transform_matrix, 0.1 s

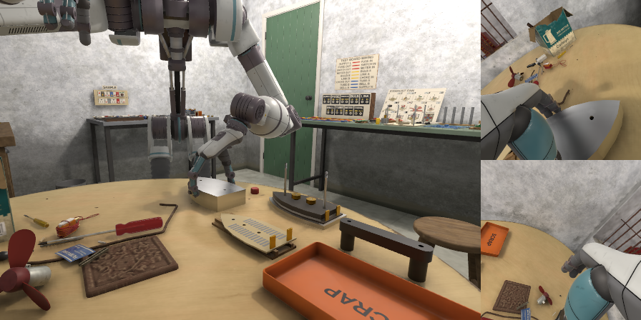R 613 -212 422, 0 0 -100, 100 0 0, 119, tips 21 -14 152, 30 130 154, 6 130 155. L 441 70 47, -1 0 -100, -43 90 0, 117, tips 21 10 153, 31 -127 154, 6 -128 154. Base. Camera 1236 -54 291, -95 25 -21, 25 97 0
right matrix: 0.000 1.000 0.000 0.613 1.000 0.000 -0.002 -0.212 -0.002 0.000 -1.000 0.422; gripper: 0.119; thumb: 0.021 -0.014 0.152; index: 0.030 0.130 0.154; middle: 0.006 0.130 0.155
left matrix: -0.902 -0.432 -0.010 0.441 -0.432 0.902 -0.001 0.070 0.010 0.004 -1.000 0.047; gripper: 0.117; thumb: 0.021 0.010 0.153; index: 0.031 -0.127 0.154; middle: 0.006 -0.128 0.154
base: 0.000 0.000 0.000

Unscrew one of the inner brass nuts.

right matrix: 0.000 1.000 0.001 0.613 1.000 0.000 -0.002 -0.212 -0.002 0.001 -1.000 0.423
left gripper: 0.119; thumb: 0.021 0.012 0.153; index: 0.030 -0.128 0.154
